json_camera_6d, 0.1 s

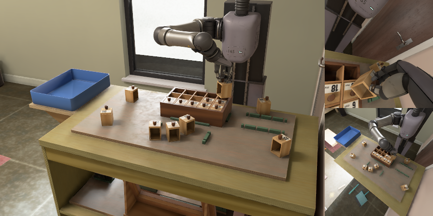R 248 -119 1360, 3 89 46, 94 -18 28, 6, tips 13 30 104, 20 48 105, 4 49 105, -8 36 47. Base. Camera 721, -3 -89 -46
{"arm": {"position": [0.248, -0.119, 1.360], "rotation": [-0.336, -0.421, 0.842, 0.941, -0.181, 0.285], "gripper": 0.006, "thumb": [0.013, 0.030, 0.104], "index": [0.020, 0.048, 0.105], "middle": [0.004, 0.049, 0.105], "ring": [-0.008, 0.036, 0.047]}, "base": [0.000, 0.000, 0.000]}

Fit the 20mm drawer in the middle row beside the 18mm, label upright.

{"arm": {"position": [0.205, -0.125, 1.374], "rotation": [-0.651, -0.336, 0.681, 0.758, -0.318, 0.569], "gripper": 0.000, "thumb": [0.015, 0.046, 0.098], "index": [0.018, 0.040, 0.102], "middle": [0.005, 0.042, 0.101], "ring": [-0.008, 0.036, 0.047]}, "base": [0.000, 0.000, 0.000]}
